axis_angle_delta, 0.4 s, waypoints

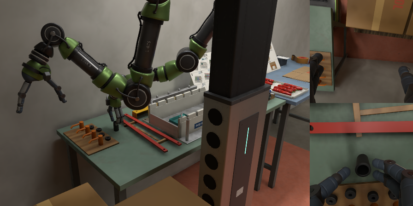R 518 141 50, 0 0 -100, -100 0 0, 38, tips 0 -28 145, 12 27 146, -12 27 147. L 280 573 345, 0 0 -100, 0 100 0, 126, tips 0 75 145, 12 -74 147, -12 -74 147. Base. Camera -656 851 719, 71 -59 -39, -65 -76 0

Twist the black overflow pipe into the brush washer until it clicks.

right position: -0.1 0.0 -1.1; rotation: 0.60 -0.80 -0.05 0.1; gripper: 3.8; thumb: 0.0 0.0 0.0; index: 0.0 0.0 0.0; middle: 0.0 0.0 0.0
left position: 0.0 0.0 0.0; rotation: 0.96 0.26 0.03 0.1
base: 0.0 0.0 0.0
